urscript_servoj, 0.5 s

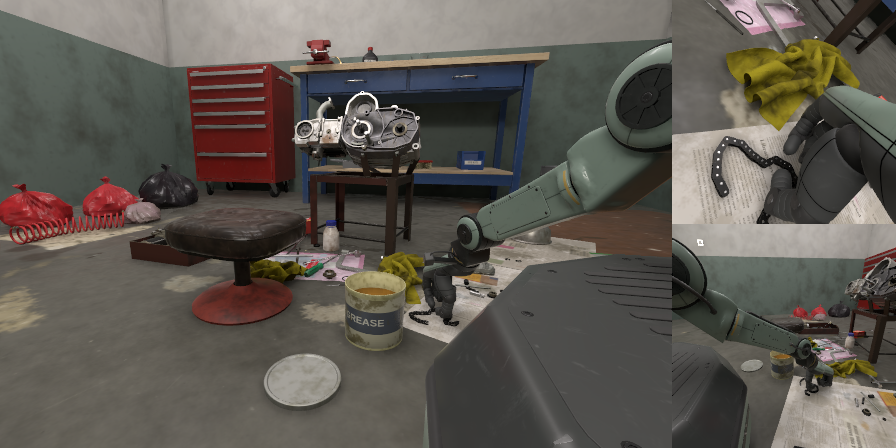R joints -25 13 48 -8 -25 12, 555 233 -2, -1 -1 -100, 94 34 -2, 10, tips 22 35 129, 23 77 130, 8 52 89, -13 48 80. Torso joints 100. Camera -202 313 380, 95 21 -22, 22 -98 0
servoj([-0.4416, 0.2268, 0.8381, -0.1365, -0.4405, 0.2035])
rq_move(232)
set_thumb([0.022, 0.035, 0.129])
set_index([0.023, 0.077, 0.130])
set_middle([0.008, 0.052, 0.089])
set_ring([-0.013, 0.048, 0.080])
set_torso([0.100])

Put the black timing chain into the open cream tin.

servoj([-0.4420, 0.2238, 0.8427, -0.1379, -0.4430, 0.2051])
rq_move(249)
set_thumb([0.022, 0.040, 0.129])
set_index([0.025, 0.070, 0.131])
